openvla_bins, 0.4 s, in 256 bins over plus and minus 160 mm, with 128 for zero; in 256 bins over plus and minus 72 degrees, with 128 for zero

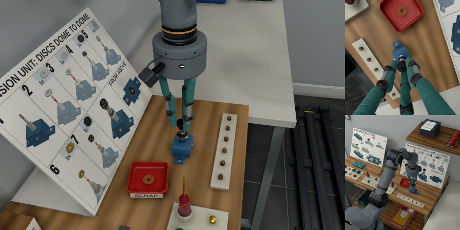R 21 12 669, 4 77 64, -100 6 0, 23. Camera 529, -4 -77 -63

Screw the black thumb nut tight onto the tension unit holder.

128 128 128 131 193 182 28
